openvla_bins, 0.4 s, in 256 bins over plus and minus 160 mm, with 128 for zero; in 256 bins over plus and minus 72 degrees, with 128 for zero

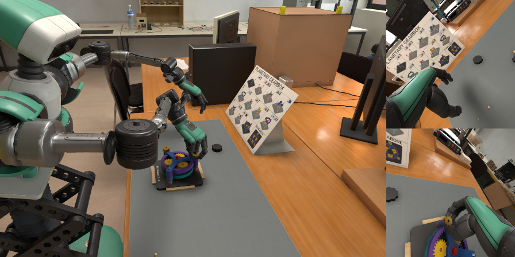R 9 92 968, -1 87 49, 86 25 -44, 15, tips 10 31 123, 24 62 125, 5 60 124, -10 43 56, -22 42 51. L -3 -85 1210, -1 87 49, -99 -6 9, 67, tips 15 -6 124, 24 -88 125, 6 -87 125, -10 -40 66, -21 -39 60. Base. Camera 1377, 2 -87 -49

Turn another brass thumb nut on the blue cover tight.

127 119 119 128 127 127 55 123 118 130 129 136 130 128 132 129 128 128 128 128 128 128 128 128 128 128 128 128 176 128 128 128 128 128 128 128 128 128 128 128 128 128 128 128 128 128 128
